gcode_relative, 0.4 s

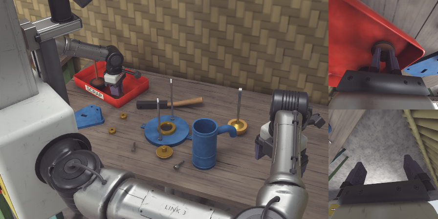R 461 -401 357, 0 0 -100, 0 -100 0, 94. L 537 513 40, -1 2 -100, -86 -51 0, 17. Base. Camera -156 -812 1083, 46 64 -62, 80 -60 -4

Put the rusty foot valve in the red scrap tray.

T2 G91 G1 X0.0 Y0.0 Z0.0 A0.0 B0.0 C0.0 S33.2
